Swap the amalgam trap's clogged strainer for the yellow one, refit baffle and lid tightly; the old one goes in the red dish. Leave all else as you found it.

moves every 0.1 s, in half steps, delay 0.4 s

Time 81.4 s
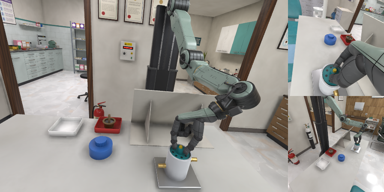C521 R538583347480594472418499557010t520535648i522573651m508554576r487552567e559514431

R500502500500498500500t500501500i499500500
R500500500t500499500i500501500
hold
R500494500t500499500i500501500
R500484500500502500500t500499500
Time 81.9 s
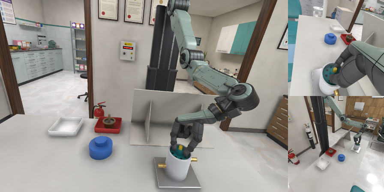C521 R538584347480594472418499557010t520534649i522573651m508554576r487552567e559514430

R500470500t500495500i499505500m500500501r500500501
R500460500t500494500i499508499m500500502r500498505
R498462500t500496500m500499509r500499506
R498470500t500499500m500499506r500499506
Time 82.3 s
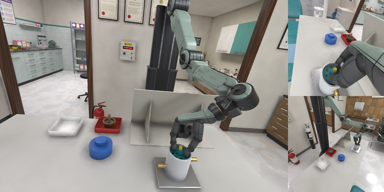C521 R539584347480594472417499556013t519533649i521576651m508554576r487552567e559514431

R500484500t500501500m500500507r500499506
Rt500502500m500500503r500498505
Rr500498504
Rm500500503
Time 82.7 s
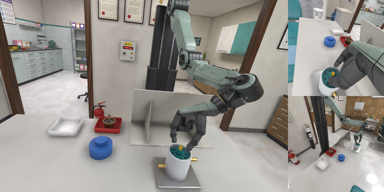C521 R538576347480594472418500557021t519527649i520583650m508553579r487551572e559516432

R500498500m500500504
Rt500496501i500505502m499500508r500500501
Rt500483502i501517502m499504525
Rt500472502i503529501m498529550
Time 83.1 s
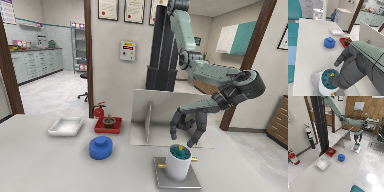C521 R538574347480594472418499557020t519529649i520584650m508552585r487548579e559516432

Rt501469499i508532498m499557553
Rt500474496i508520498m501566532
R500500500i507511497m502539510
Rm502521500
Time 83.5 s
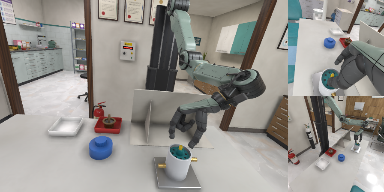C521 R538574347480594472418499557037t519519651i521596652m508553606r487548580e559516432

hold
hold
hold
R486496501502486498500t500506501i500501499m500498500
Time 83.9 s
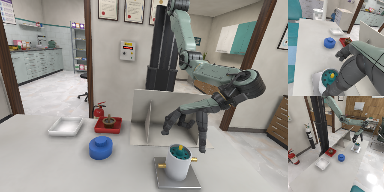C521 R538574347480594472418499557113t519488648i530622650m507619650r487548580e559516432

R470492505505472497500t500510501i500498499m500494500
R461490507505466497500t500512501i501495499m500491500
R459488507503464497500t500511500i501493499m500490500
R461490507504464499500t500511500i500492499m500490500
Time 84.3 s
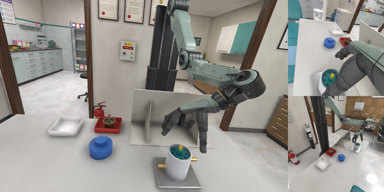C521 R538574346481594472417499555115t519487647i530620651m508626650r487548580e559516432

R460490505504464501500t500511500i500491500m500490500
R458490505504464501500t500506500i500490500m500489500
R456492506504464499500t500505500i500490500m500489500
R457492508504464499500t500504500i500496500m500495500
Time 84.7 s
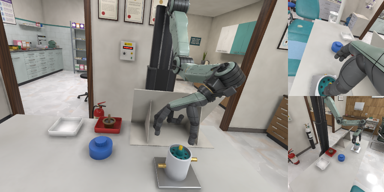C521 R530572348491595472405500531093t519502649i531612650m508615650r487548580e554524442

R457490508502464500500i500496500m500495500
R456490506500462502500t500499500i500499500m500499500
R456492506500462502500t500503500i500497500m500497500r500500499
R454492506502464500500t500501500i500499500r500501500
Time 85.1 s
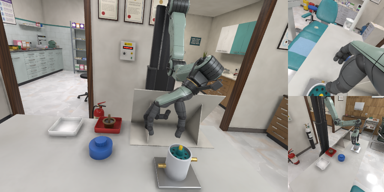C521 R521570349499597474400500503071t519511649i531600650m508601650r487548580e548530451

R452492507502464500500t500502500r500501500
R453492509500464500500t500501500r500500501
R453492509498464500500
R450492507498464500500
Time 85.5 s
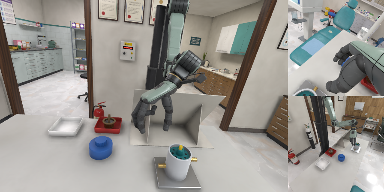C521 R512568351506597477403500474066t519513649i531598650m508599650r487548579e542534459

R451494509498464500500
R450492507498462500500
R448494508500462498500
R448494508500464498500
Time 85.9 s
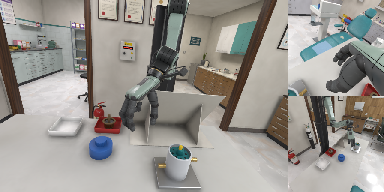C521 R501566352513597480415500448064t520514649i531597650m508598650r487549580e536536463

R449494510498464498500
R451496509498464500500
R453500509500464500500
R457506508500464502500
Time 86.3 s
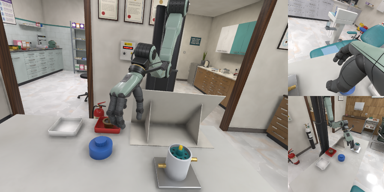C521 R490564354519597484433501425064t520514649i531597650m508598650r487549580e530535465

R459510507501462504500
R463516508501462504500
R467522510501464506500
R472528511502466508500
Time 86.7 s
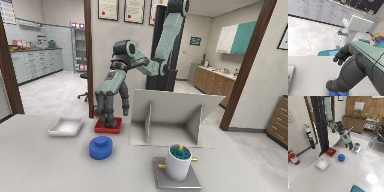C521 R480564356523597489457500410064t520514649i531597650m508598650r487549580e521533462

R474532510502466510500
R480538511501466512500
R482544512499466515500
R482546512499466515500
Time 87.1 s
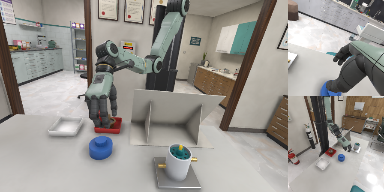C521 R472568359521598497485500401064t520514649i531597650m508598650r487549580e512529459

R484546512497466515500
R486548511497466515500
R487548513497468513500
R490546509496478509500
